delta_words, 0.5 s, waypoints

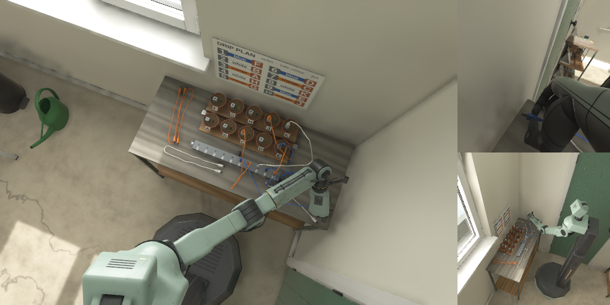R 424 1480 108, 36 93 -9, -25 0 -97, 0, tips 22 40 128, 25 67 131, 8 52 78, -13 50 70. Base. Camera 1519, 0 97 24, 100 0 0

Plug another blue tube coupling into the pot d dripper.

R up 2 tipaway 0 open 1t500504498i500496498m500502497r500500499 B500500500
